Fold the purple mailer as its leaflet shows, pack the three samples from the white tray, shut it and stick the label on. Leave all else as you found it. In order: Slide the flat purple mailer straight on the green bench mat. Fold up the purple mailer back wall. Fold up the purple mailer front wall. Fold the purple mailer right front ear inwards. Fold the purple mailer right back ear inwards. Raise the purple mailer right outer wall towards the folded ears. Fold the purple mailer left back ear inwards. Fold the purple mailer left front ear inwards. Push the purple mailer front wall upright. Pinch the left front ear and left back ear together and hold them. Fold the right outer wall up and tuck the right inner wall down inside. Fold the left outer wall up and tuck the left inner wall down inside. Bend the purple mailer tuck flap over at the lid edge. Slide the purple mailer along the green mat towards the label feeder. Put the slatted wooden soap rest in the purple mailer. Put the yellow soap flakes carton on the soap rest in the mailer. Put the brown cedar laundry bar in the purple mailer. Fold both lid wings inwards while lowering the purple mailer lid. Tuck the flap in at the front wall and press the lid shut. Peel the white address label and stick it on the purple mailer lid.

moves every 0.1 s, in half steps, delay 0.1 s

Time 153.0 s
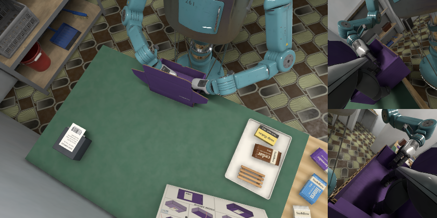C571 R487743364500600500587500450058t515512624i521585625m504585625e441709438 L521738348498600501591503458024t516470623i521431626m504430625e605702366

L503494494t500495499i500510498m500506499
Lt500494499i500511498
R500502498500500500500 L500502498t500493498i500512497m501507498
Lt501492498i499512497
R500502498 Lt501491497i499512497
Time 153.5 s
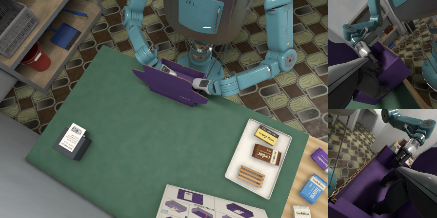C571 R487743364500600500587500450060t515511624i521586625m504585625e441709438 L521736348494600503591506458018t516466623i521433626m504432625e606702367

Lt501489496
Lt501487496i500513496m500507498
R498504500 L500500498t501486496i500514496
R497514504 L502490498503500507500t501485495
R495524507 L507480497504500511500t502484495i499514496
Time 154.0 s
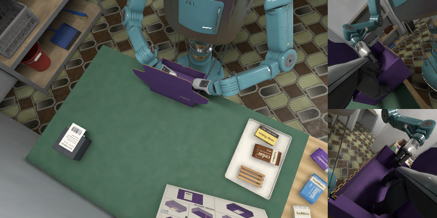C571 R487743363500600499587499450061t516510624i521585625m504586625e441709438 L522736347494600503591507458018t516467623i521435626m504434625e606702366

R495528507502500500500 L505478497506500513500t502482493i499516495m500508497
L503480496504500511500
Rt500498501 Lt502481493i499517494m500508497
Lt502481492m500508497
Lt502479492i499518494m500509497
Lt503478491
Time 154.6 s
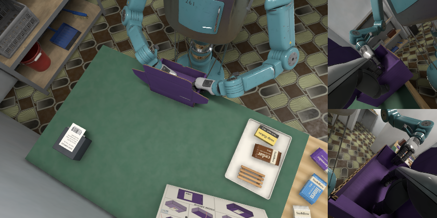C571 R487743363500600499587500450061t515510624i521586625m504586625e441709439 L522733348486599506590515458013t516465623i521436625m504436625e608702368

Lt503477490i499519493m500510497
L499488496501500504500t503476489i499520492
L499486496503500505500
L499484496503500505500t504474489i500521492m501510496
L499486496501500504500t504473488m501511495
Lt504471487i500523491m501512495
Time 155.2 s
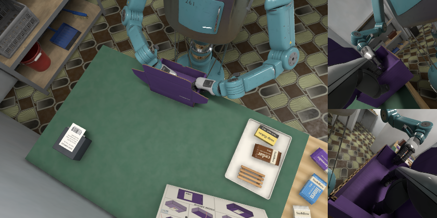C571 R487743363501600499587499450061t515510624i521586625m504586625e441709439 L522733348484598508589518458013t515465623i520437626m504436626e608702368

L498488498t504470486i500524491m501513495
hold
Lt504469484i500525489
hold
hold
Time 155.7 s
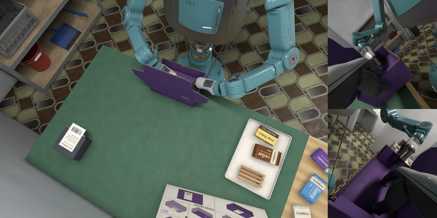C571 R487743363501600499587499451061t515510624i521586625m505586625e441709439 L522732347484598508589518459010t516464623i523439626m505439626e609702368

Lt503469484i497521490
hold
R495530507 Lt503469484i497519492m500508496
Lt503471486m500507497
L496502499497500493500t503478491i500513495m500505498
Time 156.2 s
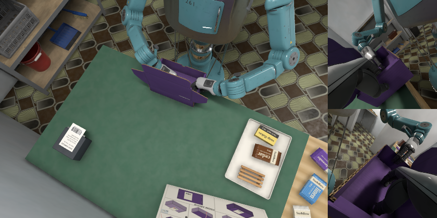C571 R487742363501600498587498450061t515509624i521585625m504586625e441709439 L523732347483598508589518459003t515462622i519444624m505443624e609702368

L494516499492500480500t503484494i503509497m500502499
L492528500487500473500t503488496i503506498m500501500
L492534500486500469500t501491497i500504499m499500500
L494536501489500473500t500493498i500503499m500499500
L494528501492500480500t500495499i500502500
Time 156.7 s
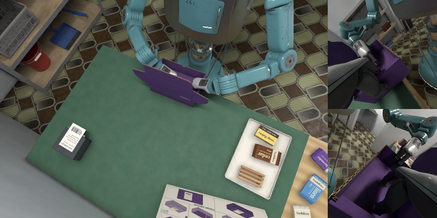C571 R487743364500600499587500450061t515510624i521586625m504586625e441709438 L522736347502600499591497458005t516463623i521443625m504442624e605701365

L496518501494500487500t500495499m500500501
L496514501498500491500t500496499i500502500m500501500
L498510500499500496500i500501499
L498510500t500496499
hold
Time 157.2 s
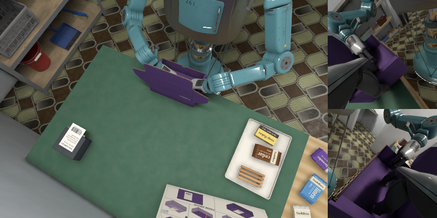C571 R487743364500600499587500450061t515510624i521586625m504586625e441709438 L522739347510599495590488458006t516464624i521443625m504442625e601701363

hold
Li500500501
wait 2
Lt500498499i500500499
Lt500501500
Li500499499m500499500
Lt500502500i500498500m500498500
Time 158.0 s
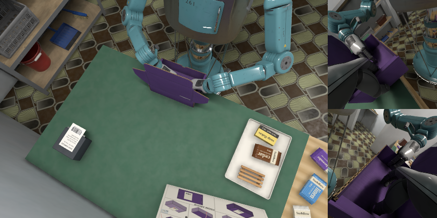C571 R487743364500600499587500450061t515510624i521586625m504586625e441709438 L522740347511599495590488458008t516465624i521442625m504442624e601701364

Lt500502500i500497500m500497500
Lt500504500i500496500m500495500
Lt500508500i500492500m500491500
Li500492501m500492501
hold
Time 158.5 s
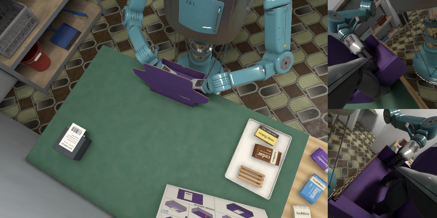C571 R487743364500600499587500450061t515510624i521586625m504586625e441709438 L522740347511599495590488458018t515470624i521437625m504436624e601701364

Lt500503501
hold
hold
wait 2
L500488500503500507500
L502472500507500518500
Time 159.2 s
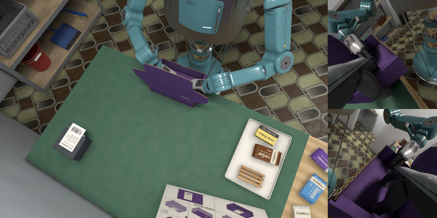C571 R487743364500600499587500450061t515510624i521586625m504586625e441709438 L522740347511599495590488458029t515476625i521431626m504431625e601701364

L502452500509500518500
L502436500506500511500
L502428498
L503428496
L514448490
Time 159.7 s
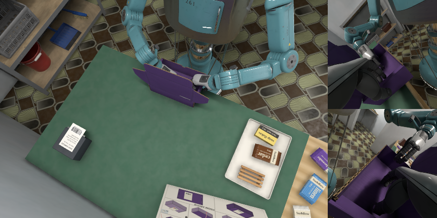C571 R487743364500600499587500450061t515510624i521586625m504586625e441709438 L523726348500600500591500458029t515476625i521431626m504431625e605699362

L525474485
L523492486
hold
L500502498
hold
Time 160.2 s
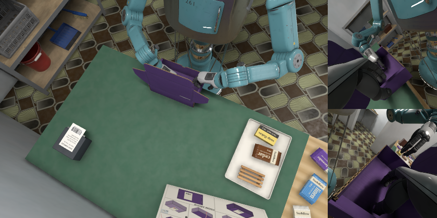C571 R487743364500600499587500450061t515510624i521586625m504586625e441709438 L527719346500600500591500458029t515476625i521431626m504431625e608695360

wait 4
L496502499
hold
hold
hold
L500512498
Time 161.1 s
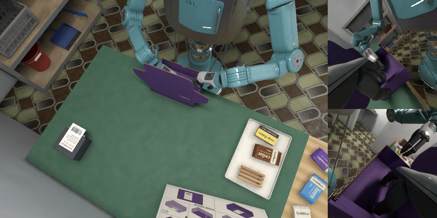C571 R487743364500600499587500450061t515510624i521586625m504586625e441709438 L527719346500600500591500458029t515476625i521431626m504431625e608695360

L503522496
L503526496
L503526496
L503524496
L505530495500500498500
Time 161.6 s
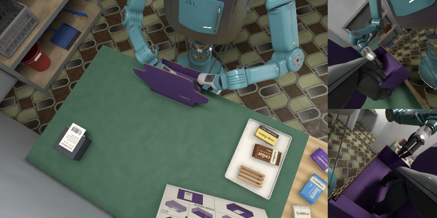C571 R487743364500600499587500450061t515510624i521586625m504586625e441709438 L527723346499600500591501458029t515476625i521432625m504431625e609696362

L507538493i500499500
L509542494
L509542494i499498501
hold
Li499498502m500499502
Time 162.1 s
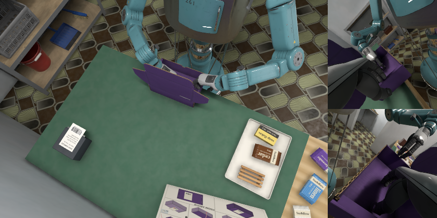C571 R487743364499600499587500450061t514511624i520586625m504587625e441709438 L527724346496600501590504458029t515476625i521432624m504431624e610697363

Li499497502
L507538493t500503499i499494502m500495502
L505524497t500508500i499487502m500488502
L502506498t500514500i498479502m500481502
L500484500t500512500i499479501m500479501
L502462500500500498500i500494499m500479501
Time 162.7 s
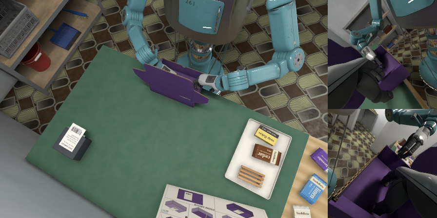C571 R487743364500600499587500450061t515510624i521586625m504586625e441709438 L528723346499600501591502458053t515486625i520416626m504420626e610697362

L522450490506498511500i501502499m500497499
L545448478510498522500i501505500m500505500
L561450471513498529500m500508500e557488523
L563450469514496531500
L557448466518496532500
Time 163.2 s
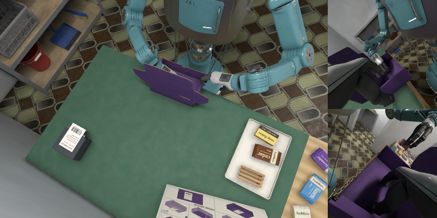C571 R487743364500600499587500450061t515510624i521586625m504586625e441709438 L537710342482598508590520460061t515491624i521416626m504414625e618693363

L550446463521496530500
L539446459523496527500
L527444456526496523500
L517442454528496522500
L513442454531496520500
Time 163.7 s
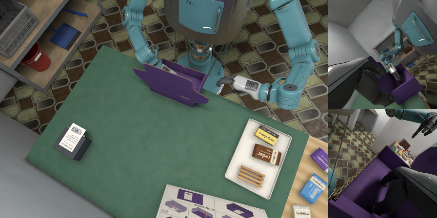C571 R487743364500600499587500450061t515510624i521586625m504586625e441709438 L548694333457586526582550471060t515491624i521416626m504416625e623691365

L505444454531496518500
L496448456531496516500
L479454461534496513500
L460462464535494509500
L439470470536494505500
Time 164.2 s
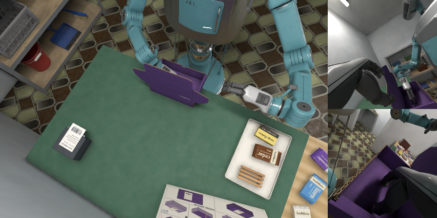C571 R487743364500600499587500450061t515510624i521586625m504586625e441709438 L546679323444568547574567492060t515491624i521416626m504416625e615688357

L425476475535496501500
L416480480535496499500
L416484480535496497500
L428488482531496498500
L446490485523496498500
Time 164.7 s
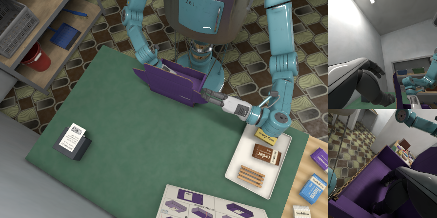C571 R487743364500600499587500450061t515510624i521586625m504586625e441709438 L526672318442550565574565516060t515491624i521416626m504416625e599687350

L471494492
L491498496504498501500
L498502498
hold
L496504501
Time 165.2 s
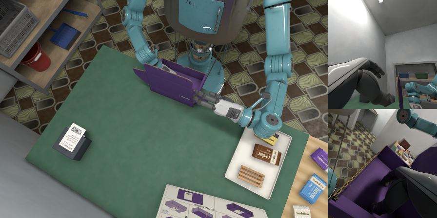C571 R487743364500600499587500450061t515510624i521586625m504586625e441709438 L521671317441544567573564523060t515491624i521416626m504416625e594686349

L483512513500500498500
L468522526502500498500
L455534542504500499500
L447540551e497536528
L445540553e497534528
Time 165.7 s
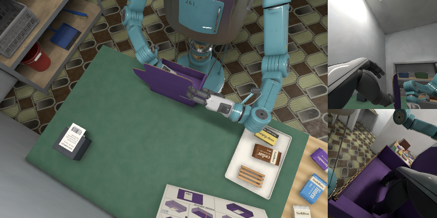C571 R487743364500600499587500450061t515510624i521586625m504586625e441709438 L514676324441544568574563524060t515491624i521416626m504416625e594691352

L450536547498500500500
L468524528487500506500
L486510510473500513500
L498504502466500516500
L500504502464500516500
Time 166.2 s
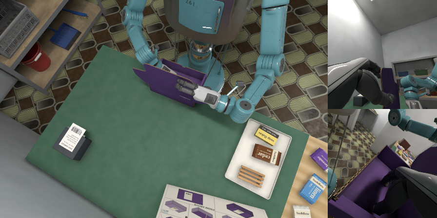C571 R487743364500600499587500450061t515510624i521586625m504586625e441709438 L506682332438548562570570515060t515491624i521416626m504416625e592697357

L504504509464500516500
L507502516466500516500
L510502522466500516500
L512504525466500516500i500500499
L511504527467500514500
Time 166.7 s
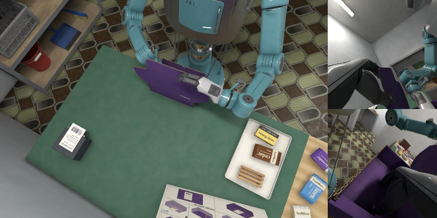C571 R487743364500600499587500450061t515510624i521586625m504586625e441709438 L507683336430556545559580491060t516491624i521415626m504416625e593700361

L511504527467500514500
L510504524464502516500i501501500
L508504522464502516500t497500500i501502500
L507506516464502516500t496500500i502502500
L506508513466502516500t494500500
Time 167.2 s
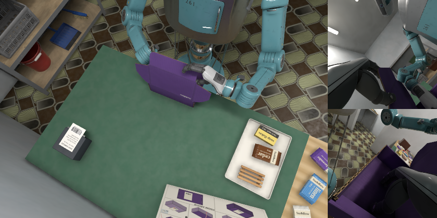C571 R487743364500600499587500450061t515510624i521586625m504586625e441709438 L510683342422557526548581466060t519491625i520415625m504416625e597705367

L504508511464502516500
L502510509464502516500t492500500i502502501
L502512509464502516500t491501499i502503501
L502514509464502517500
L502518509464502517500t490502499e507510518
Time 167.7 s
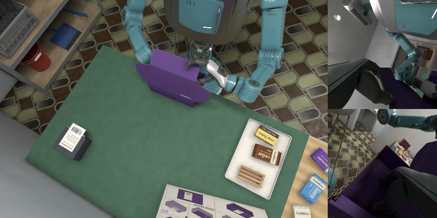C571 R487743364500600499587500450061t515510624i521586625m504586625e441709438 L512685345414551509537572441059t518489625i520415626m504416625e598708372

L502524509467502514500i502503500
L500540508476502510500t491503499i503502500
L499554504
L497562495507502495500t496505500
L492562486520502490500t499505500i501503500
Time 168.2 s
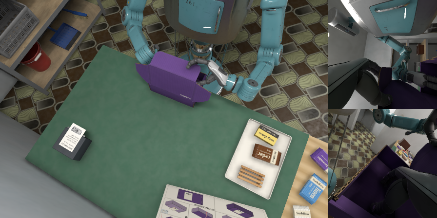C571 R487743364500600499587500450061t515510624i521586625m504586625e441709438 L513693347410543500530563428059t509489624i522414626m504416625e600712378

L488554479525500487500t503502501
L487546475523500486500t506499501i500507500
L485540481514498489500i500512501
Li499518501m500510500
L485528491500496490500i499522501m500514500
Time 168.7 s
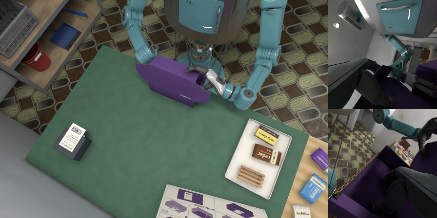C571 R487743364500600500587500450061t515511624i521587625m505587625e441709438 L512701344412546510531573439073t514491625i523402624m504405625e598712377

Li499525501m501516500
Li499527500m501518500
L489524492498494489500i499529500m501519500
L494510501489494494500i499530500m502520500
L498490508482494497500i499530499m502520499
